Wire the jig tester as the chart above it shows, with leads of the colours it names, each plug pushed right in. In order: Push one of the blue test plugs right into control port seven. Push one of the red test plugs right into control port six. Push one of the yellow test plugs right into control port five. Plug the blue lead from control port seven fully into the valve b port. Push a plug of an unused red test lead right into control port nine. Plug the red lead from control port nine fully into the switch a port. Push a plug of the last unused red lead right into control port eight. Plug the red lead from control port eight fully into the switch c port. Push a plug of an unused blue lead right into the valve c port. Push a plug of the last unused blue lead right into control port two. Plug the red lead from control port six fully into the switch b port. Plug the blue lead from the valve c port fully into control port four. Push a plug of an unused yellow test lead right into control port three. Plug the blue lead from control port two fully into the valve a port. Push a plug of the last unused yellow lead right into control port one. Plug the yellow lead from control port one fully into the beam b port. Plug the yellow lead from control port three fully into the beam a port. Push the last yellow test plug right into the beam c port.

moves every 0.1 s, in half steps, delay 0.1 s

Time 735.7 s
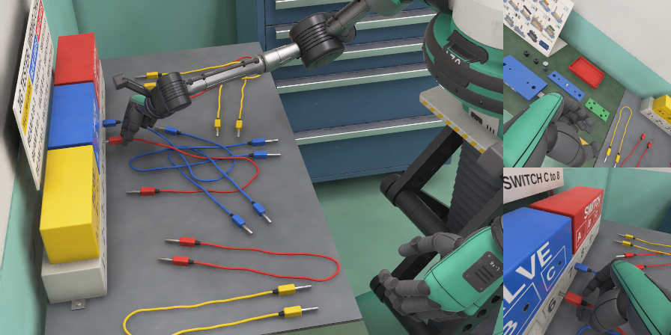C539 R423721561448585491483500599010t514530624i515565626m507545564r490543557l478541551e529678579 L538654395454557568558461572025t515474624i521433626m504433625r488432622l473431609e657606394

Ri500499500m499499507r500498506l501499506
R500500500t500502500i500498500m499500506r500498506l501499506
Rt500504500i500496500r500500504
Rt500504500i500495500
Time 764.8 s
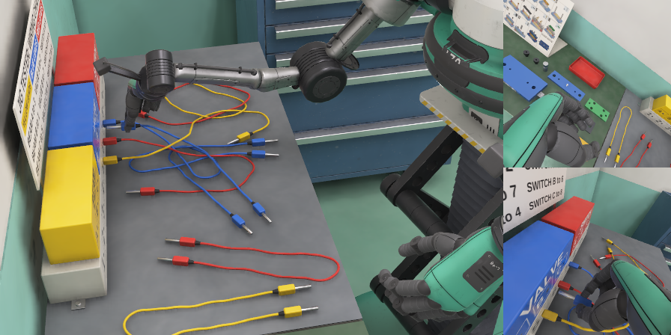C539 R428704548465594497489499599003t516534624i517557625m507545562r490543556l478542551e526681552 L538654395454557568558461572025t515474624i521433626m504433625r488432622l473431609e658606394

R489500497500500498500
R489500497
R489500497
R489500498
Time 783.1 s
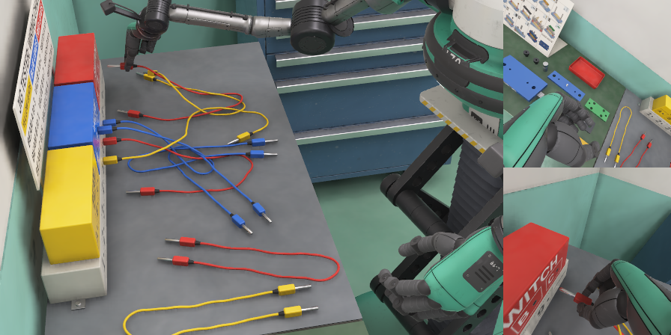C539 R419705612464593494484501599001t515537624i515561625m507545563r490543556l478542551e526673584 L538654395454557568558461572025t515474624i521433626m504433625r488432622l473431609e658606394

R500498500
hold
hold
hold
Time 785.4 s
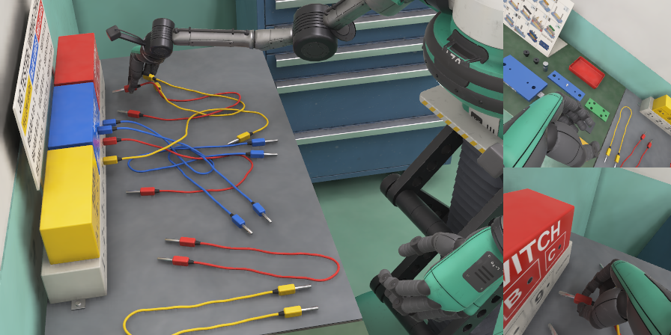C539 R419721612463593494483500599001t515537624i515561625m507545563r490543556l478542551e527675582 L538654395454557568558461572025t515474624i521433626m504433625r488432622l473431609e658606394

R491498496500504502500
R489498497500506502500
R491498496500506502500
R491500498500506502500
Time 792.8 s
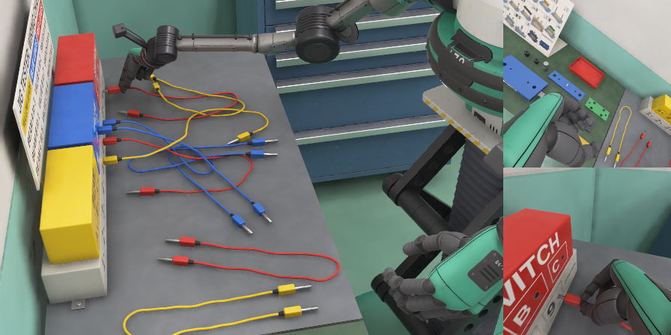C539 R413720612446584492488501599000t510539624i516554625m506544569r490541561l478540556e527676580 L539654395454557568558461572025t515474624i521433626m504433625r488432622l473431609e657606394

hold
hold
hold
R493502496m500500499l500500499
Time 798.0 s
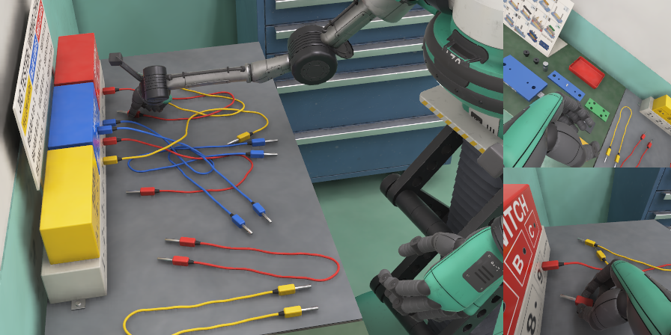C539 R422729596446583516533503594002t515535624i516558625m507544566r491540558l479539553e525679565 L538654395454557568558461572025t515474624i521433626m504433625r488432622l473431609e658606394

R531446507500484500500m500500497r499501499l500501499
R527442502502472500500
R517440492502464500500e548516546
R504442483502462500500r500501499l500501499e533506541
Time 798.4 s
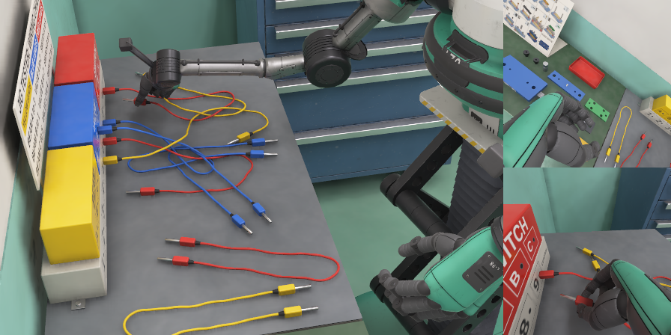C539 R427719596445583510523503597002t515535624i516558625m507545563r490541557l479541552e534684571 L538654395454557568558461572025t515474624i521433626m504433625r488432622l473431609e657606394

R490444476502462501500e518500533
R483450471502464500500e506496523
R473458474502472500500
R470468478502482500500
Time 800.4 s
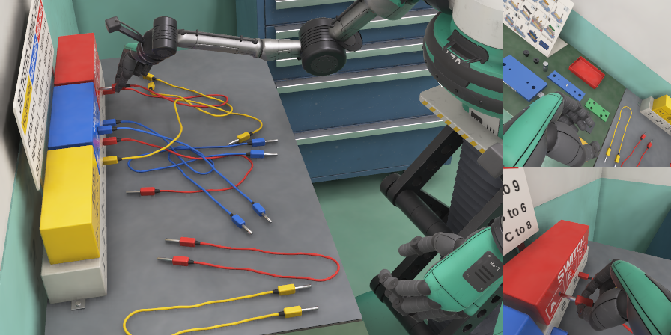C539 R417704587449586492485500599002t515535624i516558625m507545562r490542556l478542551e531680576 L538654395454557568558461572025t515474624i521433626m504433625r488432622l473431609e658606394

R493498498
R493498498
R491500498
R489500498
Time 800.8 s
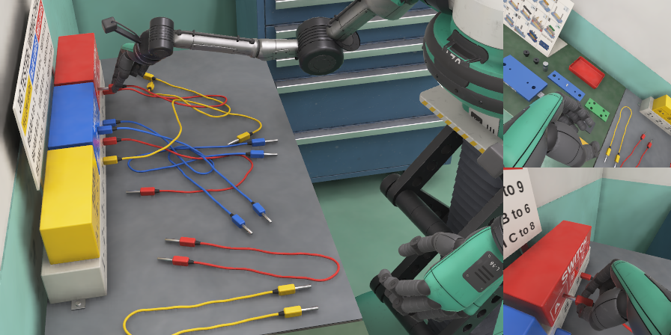C539 R415704587449586492485500599002t515535624i516559625m507545562r490542556l478542551e529680575 L538654395454557568558461572025t515474624i521433626m504433625r488432622l473431609e657606394

R487500499
R487498497
R487500497
R487500497
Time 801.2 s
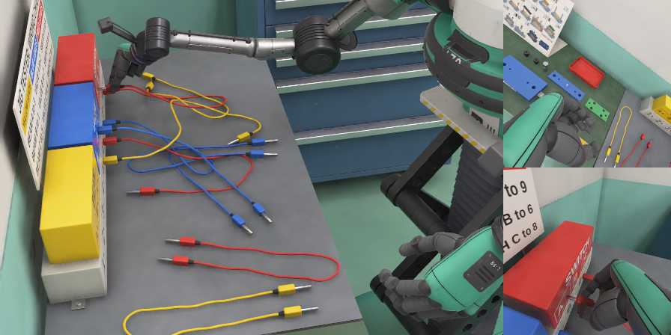C539 R414704587449586492485501599001t514535624i516559625m507545562r490542556l478542551e527678574 L538654395454557568558461572025t515474624i521433626m504433625r488432622l473431609e658606394

hold
R495500497
hold
hold
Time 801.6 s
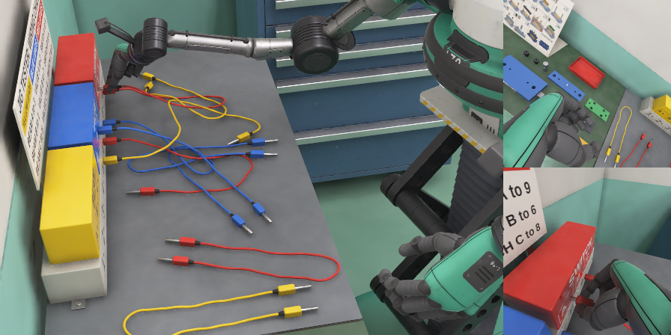C539 R413704586449586492485500599001t514535624i516559625m507545562r490542556l478542551e526678573 L538654395454557568558461572025t515474624i521433626m504433625r488432622l473431609e657606394

R500500500t502512497i502488496r500501500
R502500500t501504499i501496499
Rt500499500i500501500r500499500
R504502501t500499500i500501500r500499500
R515502503499500502500t500498500i500502500
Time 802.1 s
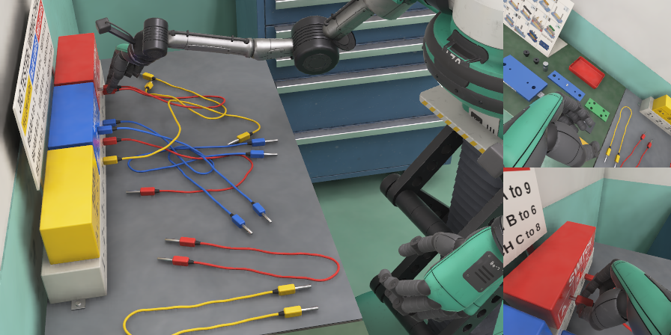C539 R413704586449586492485500599003t515534624i516560626m507545562r490543556l478542551e527678574 L538654395454557568558461572025t515474624i521433626m504433625r488432622l473431609e658606394

R526502504499498504500t500498500i500502500
R530500505499498506500t499497500
R530500505499498506500t500498500
R519500504499500504500i499501500m500500502r500499504l500499501
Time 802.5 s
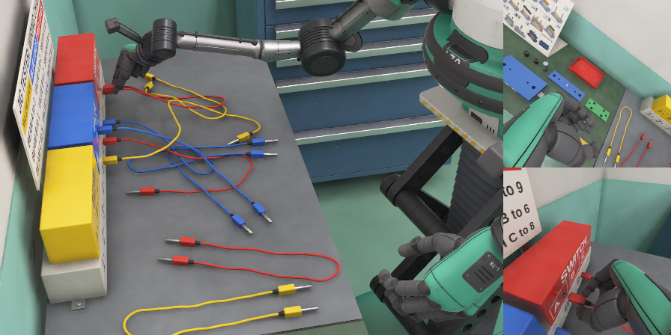C539 R417704587447584491484500599007t515532624i516562626m507544562r490542556l478542551e531681576 L538654395454557568558461572025t515474624i521433626m504433625r488432622l473431609e657606394

Rt500499500i499501500m500499507l500498505
R500500500m500499505r500499507l500499504
Rt501503500i501496500m500500510r500500507l501498508
Rt501505500i501494500l501499505
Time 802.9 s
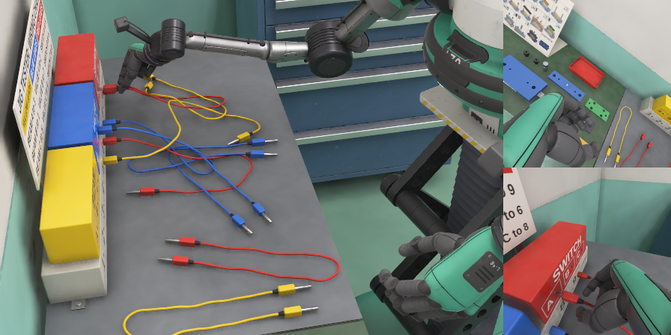C539 R419705587445583490484501599008t514530624i515564626m507543567r490540560l478540554e534683577 L538654395454557568558461572025t515474624i521433626m504433625r488432622l473431609e658606394

Ri501494500
Rt500504500i500494500
Rt500504500i501494500
Ri501494500
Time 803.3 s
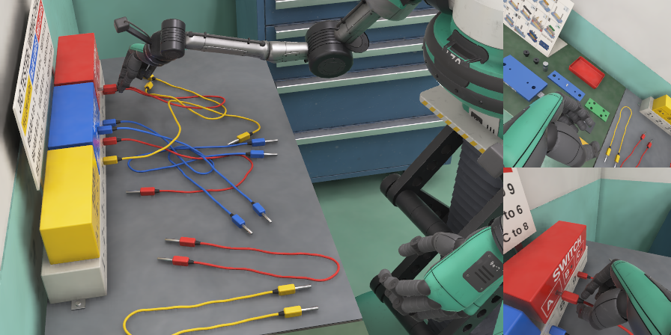C539 R419705587445583490484501599001t515535624i516557626m507544574r490541566l479539559e534683577 L538654395454557568558461572025t515474624i521433626m504433625r488432622l473431609e657606394

Rt500504500i500498499
Rt500501500i500496499
Rt500507498i501489497m500500499r500500499
Rt501509497i502489496m500500497r500500497l500501498
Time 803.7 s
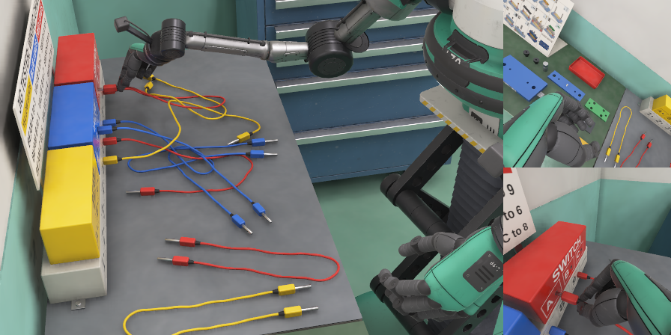C539 R419704587445583491484500599000t515537625i516554626m507544574r490541566l479539559e534683577 L538654395454557568558461572025t515474624i521433626m504433625r488432622l473431609e657606394

Ri502490497
R498500499m500500497r500500497l500500497
R493500498m500500497r499500497l500500498
R489500497m500500497l500500498
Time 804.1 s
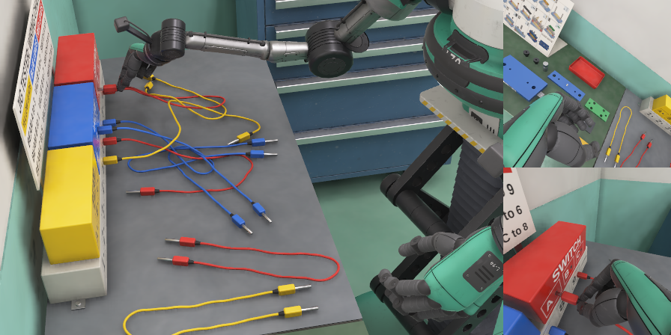C539 R419704587445583491484501599000t515538624i517553626m507544571r490541563l479540557e534683577 L538654395454557568558461572025t515474624i521433626m504433625r488432622l473431609e657606394

R487500497
R485500496
R483502496t502508498r500501500
R480502495
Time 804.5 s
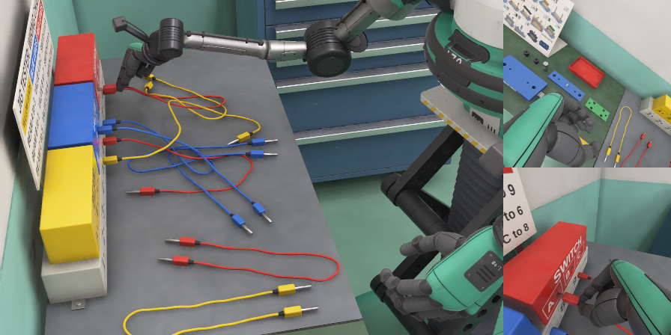C539 R418704587445583491484501599000t513538624i517552626m507544569r490541561l478540555e533682576 L539654395454557568558461572025t515474624i521433626m504433625r488432622l473431609e657606394

R478502493
R475502492
R473502492
R473502492
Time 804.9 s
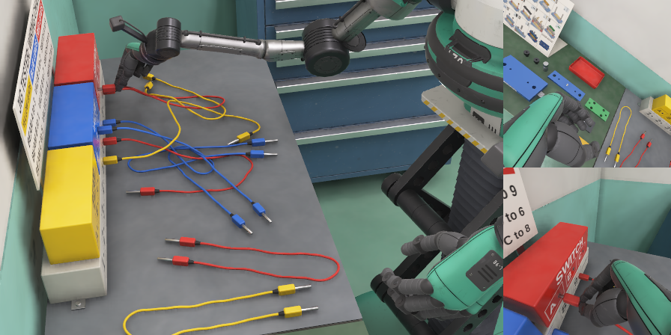C539 R417704587445583491484501599000t512538624i517552626m507544569r490541561l478540555e531681575 L539654395454557568558461572025t515474624i521433626m504433625r488432622l473431609e658606394

R478500495
hold
R484504494
hold
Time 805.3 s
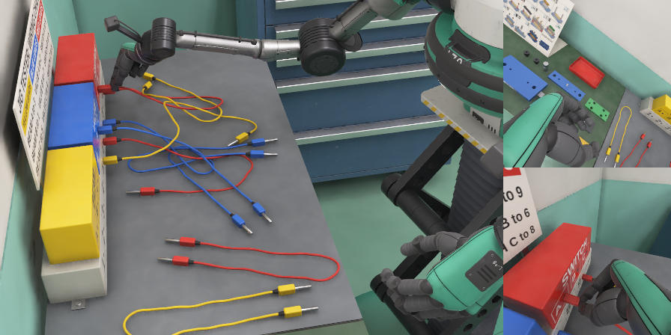C539 R415704587446583491485500599000t513538624i517552626m507544569r490541561l478540555e530680575 L539654395454557568558461572025t515474624i521433626m504433625r488432622l473431609e658606394

hold
R497502497t503506498i501493498e504498509
R506500501500498500500t503499499i500502499m500500502r500500502l501500502e510502514
R507502502t502491500i499511500m500499505r500498503l501499503
R509498502t500487501i499513500r500498504
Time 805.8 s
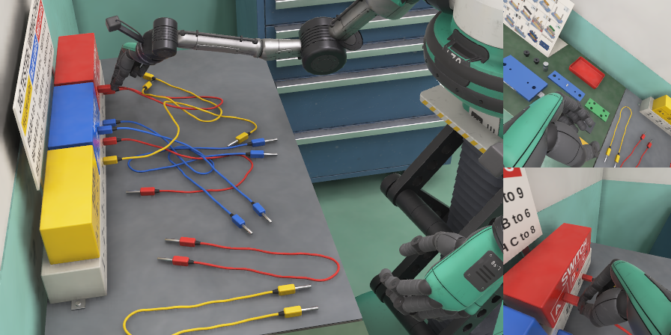C539 R416704587446583491484500599000t515539624i517552626m507544569r490541562l479540556e531680576 L538654395454557568558461572025t515474624i521433626m504433625r488432622l473431609e658606394

R522480497500502500500i498516499m499500504r500499503l500500502
R538458489i499510499l500500502
R552458459500502500500t500498500i499504500r500501501
R556472427498502500500
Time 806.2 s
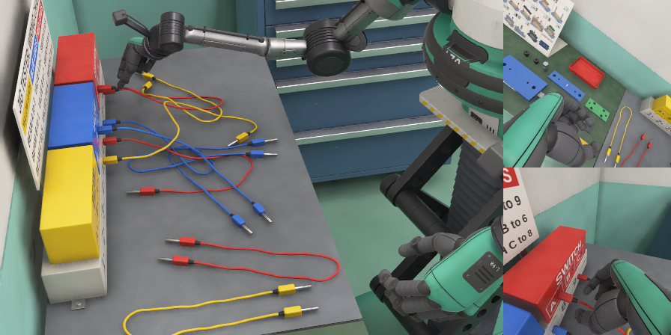C539 R423698583445583491485500599014t515527625i515568625m506544574r490540565l479539559e535683577 L538654395454557568558461572025t515474624i521433626m504433625r488432622l473431609e658606394

R557486404498504500500i500499500e524524473
R555494396e519520469
R553498395500504498500e515518461
R552500393e512518456
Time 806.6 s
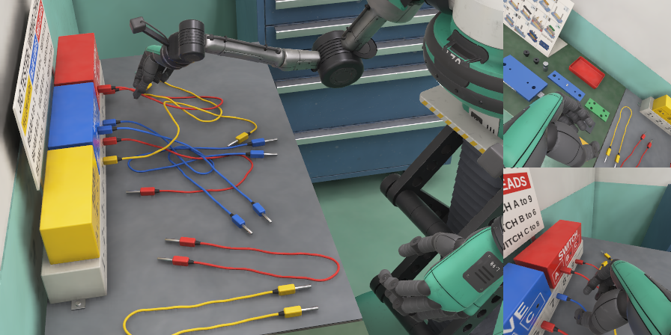C539 R433696566445583492486501599014t515527625i515567625m506544574r490540566l479539560e539687573 L538654395454557568558461572025t515474624i521433626m504433625r488432622l473431609e658606394

R550498393498502500500e511516454
R552498393498504500500e511514450
R550498393e508512447
R552500393e507510445
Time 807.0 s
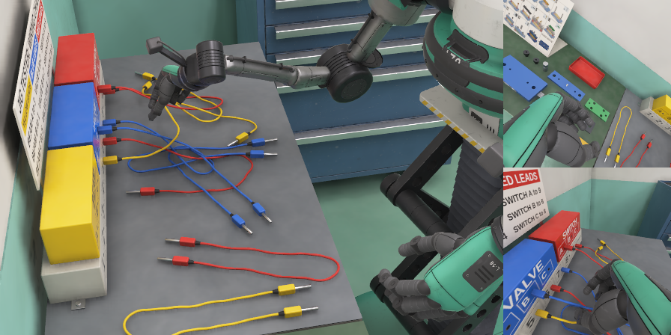C539 R443696545445583493489501599014t515527625i515567625m506544574r490540566l479539560e541690564 L538654395454557568558461572025t515474624i521433626m504433625r488432622l473431609e658606394

R552500393500502500500e507506443
R552498393498504500500e506502441
R550498393e505500437
R551500395498502499500e505498437
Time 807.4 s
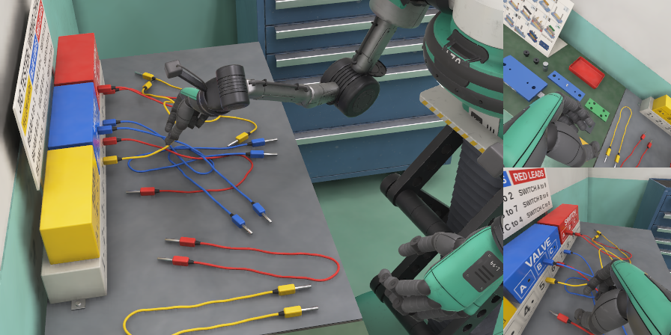C539 R455696521444583494491502600014t515527625i515567625m506544574r490540566l479539560e543691549 L538654395454557568558461572025t515474624i521433626m504433625r488432622l473431609e658606394

R551500395498504499500e508496432
R551500395e522494421
R551506395500502500500e533492414
R547516396500502500500e532488420
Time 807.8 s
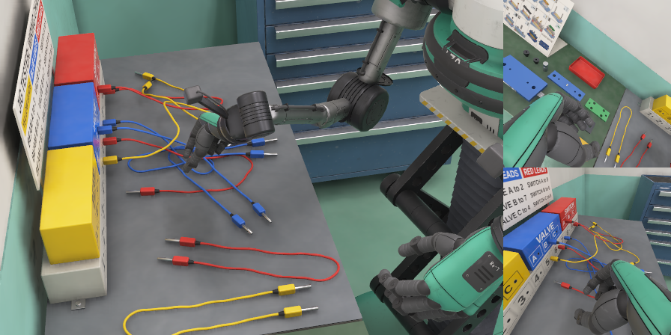C539 R464696502445583494493502600014t515527625i515567625m506544574r490540566l479539560e545691538 L538654395454557568558461572025t515474624i521433626m504433625r488432622l473431609e658606394

R534544410498502500500e509486453
R515574428498502499500e484488483
R494596458498502499500e465490509
R480602484e462492520
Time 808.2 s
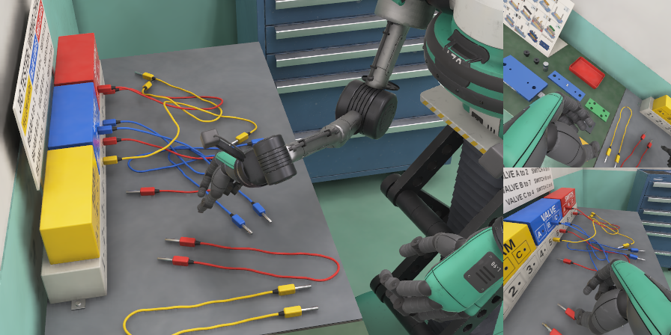C539 R469710484444583496496502600014t515527625i515567625m506544574r490540566l479539560e546688528 L538654395454557568558461572025t515474624i521433626m504433625r488432622l473431609e658606394

R477586499e466492523
R483564504498500499500e473494517
R491536504e484496510
hold
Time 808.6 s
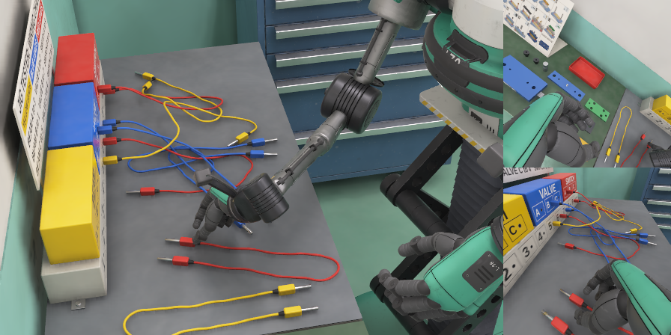C539 R465723485444583496497502600014t515527625i515567625m506544574r490540566l479539560e541686530 L538654395454557568558461572025t515474624i521433626m504433625r488432622l473431609e657606394

R498500500
hold
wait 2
R486506510503504485500e478486495
R473512517504506474500e460472487
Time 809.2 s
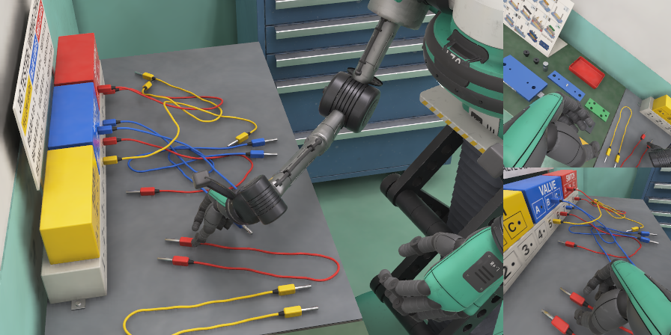C539 R465723485444583496496503600014t515527625i515567625m506544574r490540566l479539560e540686531 L538654395454557568558461572025t515474624i521433626m504433625r488432622l473431609e658606394

R470518513503506479500e461474491
R483522506500502490500e477484497
R492520502e488494501
R496512501e492494502
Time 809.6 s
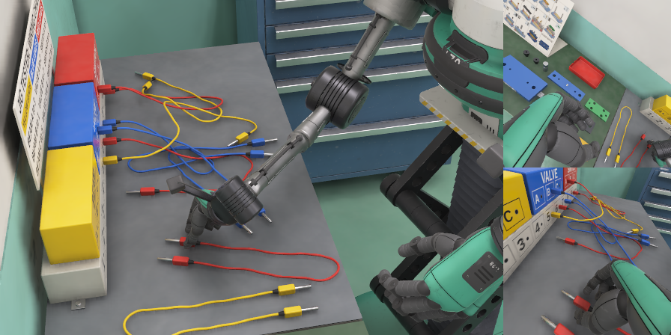C539 R461728487456590499500501600014t515527625i515567625m506544574r490540566l479539560e533681529 L538654395454557568558461572025t515474624i521433626m504433625r488432622l473431609e658606394

R498510500e494498501
hold
R500502500
hold
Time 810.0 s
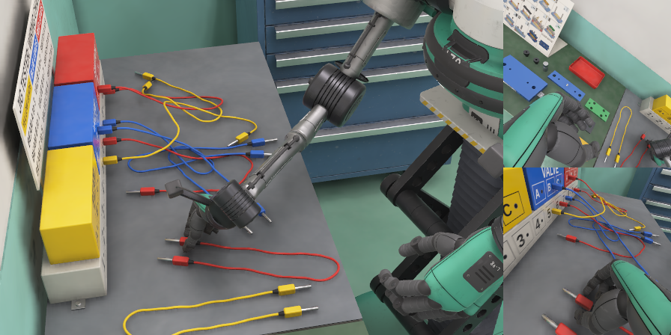C539 R460729487456590499500502600014t515527625i515567625m506544574r490540566l479539560e532681530 L538654395454557568558461572025t515474624i521433626m504433625r488432622l473431609e658606394

Rt500504500i500498500
Rt500506500i500496500
hold
Rt500505500i500496500
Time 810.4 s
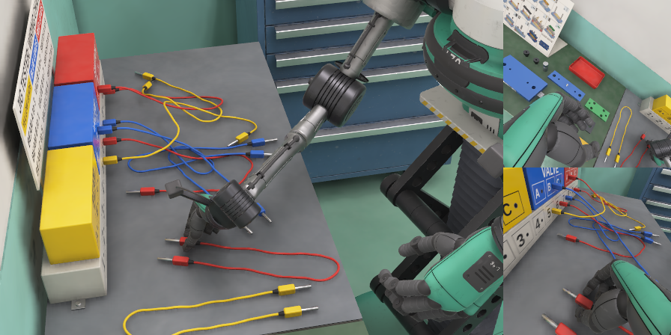C539 R460729487456590499500502600007t515531625i515564625m506544574r490540566l479539560e532681530 L538654395454557568558461572025t515474624i521433626m504433625r488432622l473431609e658606394

Rt500505500i500496500
Rt500505500i500496500
Rt500505500i500495500
Rt500504498i500496498
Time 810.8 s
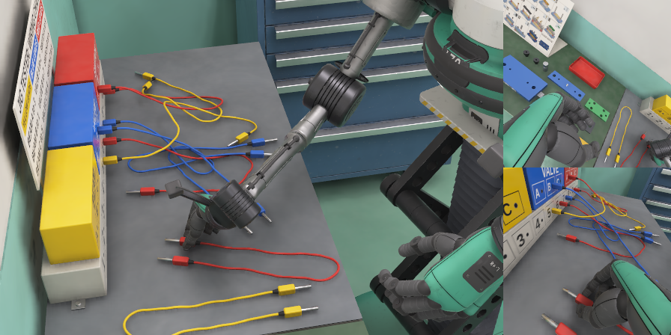C539 R460729487456590499500502600003t515534625i515562626m506544574r490540566l479539560e532681530 L538654395454557568558461572025t515474624i521433626m504433625r488432622l473431609e658606394

Rt501511496i502490496m500500497r500500498l500501498
Rt502517493i503484493r500500497l501500497
hold
Ri502485495m500500497r500500497l501501497
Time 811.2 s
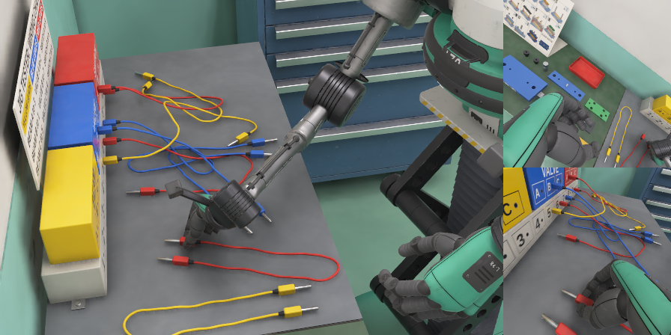C539 R460729487456590499500502600001t515536624i516560625m506544572r490540564l479539558e532681530 L538654395454557568558461572025t515474624i521433626m504433625r488432622l473431609e657606394

Rm500500497r500500497l501500497
hold
Ri503484494m500500497r500500497l500500498
hold
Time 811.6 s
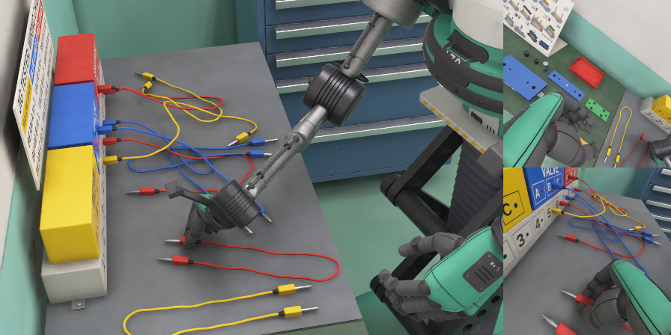C539 R460729487456590499500502600001t515537624i516560625m506544569r490540560l479539554e532681530 L538654395454557568558461572025t515474624i521433626m504433625r488432622l473431609e658606394

R504486501m500500497r500501497l500500498
R511460503
R518432506496498501500m500500497l500501498
R522412507492498500500e546526495
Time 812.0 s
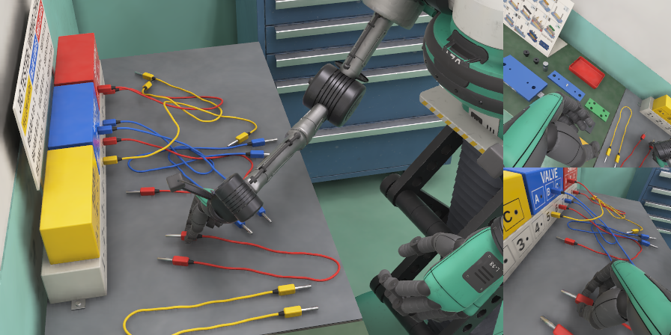C539 R462722488456590497500503600001t515537624i516560625m506544566r490541557l479540552e533682532 L538654395454557568558461572025t515474624i521433626m504433625r488432622l473431609e657606394

R522402515490498500500m500500497r500501499e582532466
R521402536489498498500e590528457
R510410559492498500500e563520479
R494434584492498500500m500501499r499501499l500501499e531518511
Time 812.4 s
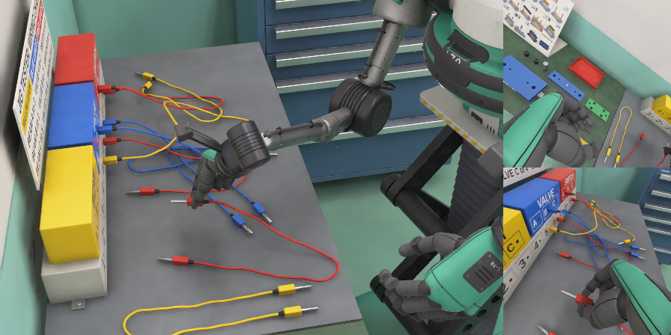C539 R467703493457589488496512599001t515537624i516560625m506544563r490542557l478541551e548688527 L538654395454557568558461572025t515474624i521433626m504433625r488432622l473431609e658606394

R477460600490498500500e503518547
R467482609488498501500e484518578
R463494610490496500500e483514582
R461498610490496500500e491512572
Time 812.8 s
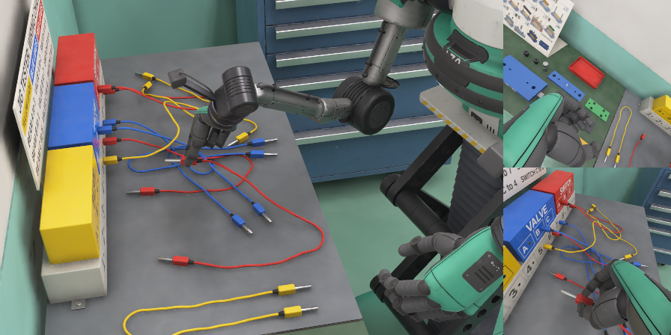C539 R462698510457588480494519598001t515537624i516560625m506545562r490542556l478542551e547691535 L538654395454557568558461572025t515474624i521433626m504433625r488432622l473431609e658606394

R461498610490496500500e498508558
R461500610488496501500e499506554
R461500610488496501500e492502562
R461500610487496499500e487496573
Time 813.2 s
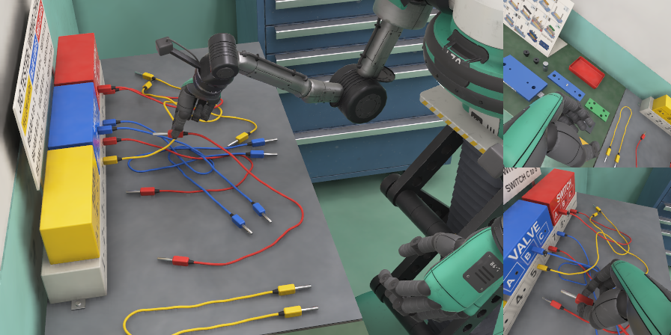C539 R454697532458586471491528596001t515537624i516560625m506545562r490542556l478542551e546692548 L538654395454557568558461572025t515474624i521433626m504433625r488432622l473431609e658606394

R461502610489496498500e486492569
R463500610488496501500e488490554
R462502608488496501500e488490544
R462500608488496501500
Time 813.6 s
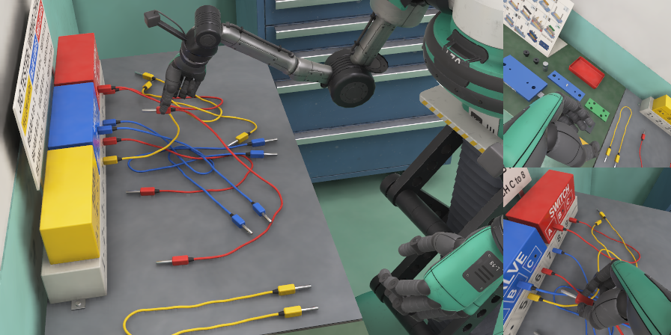C539 R446698554459583462488536592001t515537624i516560625m506545562r490542556l478542551e543691561 L538654395454557568558461572025t515474624i521433626m504433625r488432622l473431609e658606394

R460500608489496498500
R461500610489496498500
R461504610490496500500t503515495r500501500
R460510608488496501500
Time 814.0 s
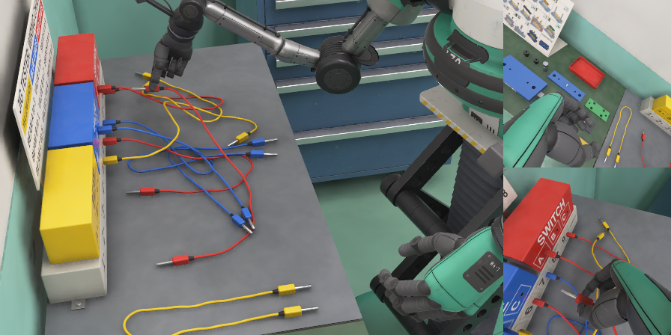C539 R438698575461580454485544588001t515537624i516560625m506545562r490542556l478542551e539688569 L538654395454557568558461572025t515474624i521433626m504433625r488432622l473431609e658606394

R456520599488496501500
R452544584489496498500
R450568564489496498500
R453584536490496500500
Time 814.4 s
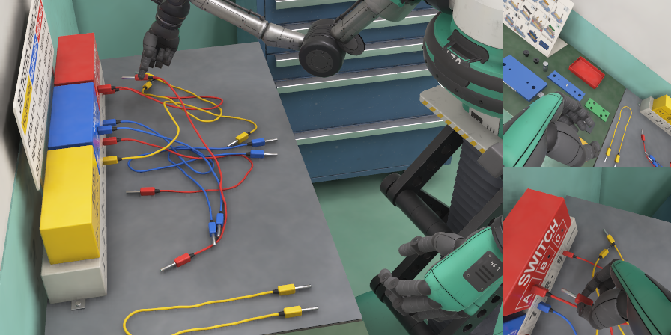C539 R429703594463575445483552583001t516536624i516560625m506545562r490543556l478542551e532681576 L538654395454557568558461572025t515474624i521433626m504433625r488432622l473431609e658606394

R460586512492498500500
R470574497496498499500
R481550496498500500500
R491526498
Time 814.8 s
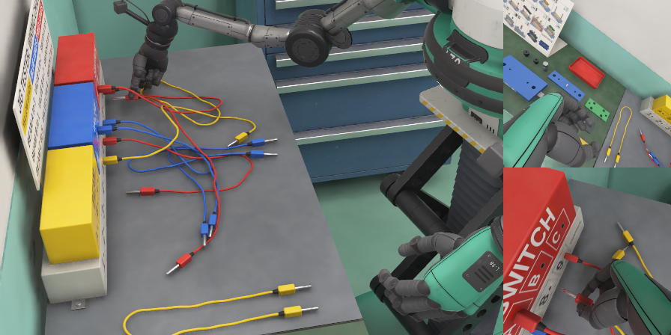C539 R421720597465571439481558579001t516536624i516560625m506545562r490543556l478542551e525675577 L538654395454557568558461572025t515474624i521433626m504433625r488432622l473431609e658606394

hold
R500500498
hold
hold
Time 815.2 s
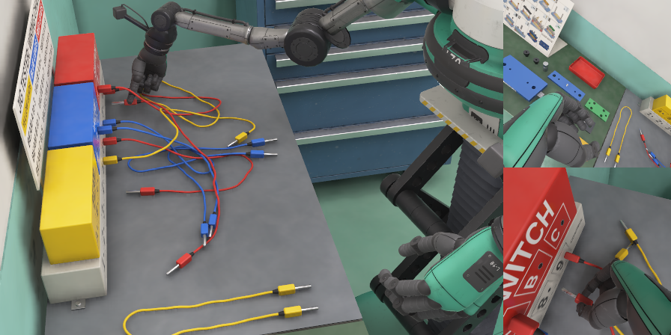C539 R420721597464571440481558580001t516536624i516560625m506545562r490543556l478542551e524675576 L538654395454557568558461572025t515474624i521433626m504433625r488432622l473431609e658606394

R498500499500498500500
R493500496498494500500
R491498496499492502500
R491500496499492502500
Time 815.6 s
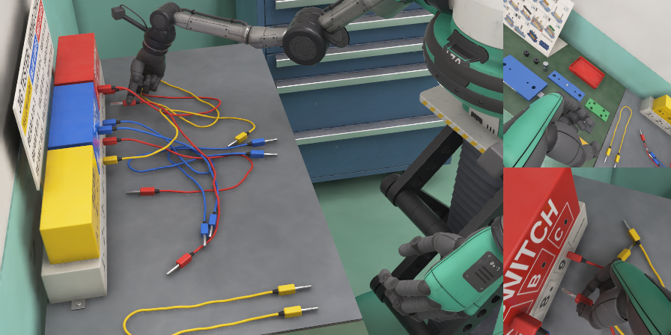C539 R419721596465571438479558579001t516536624i516560625m506545562r490543556l478542551e524674576 L538654395454557568558461572025t515474624i521433626m504433625r488432622l473431609e658606394

R491500496499494502500
R491500496498494500500
R491498496498494500500
R491498496
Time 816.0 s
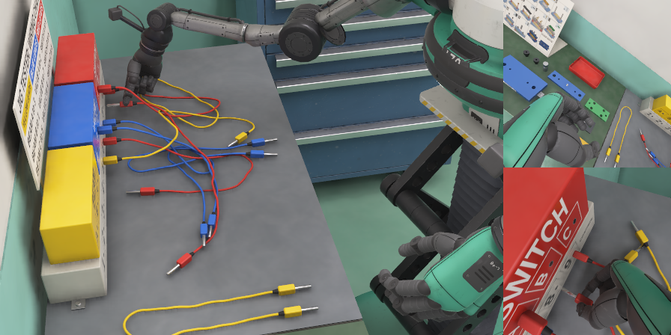C539 R418721595468570436475559577001t516536624i516560625m506545562r490543556l478542551e522672577 L538654395454557568558461572025t515474624i521433626m504433625r488432622l473431609e658606394

R491498496
R491500498500498500500
R491500498
R491500498
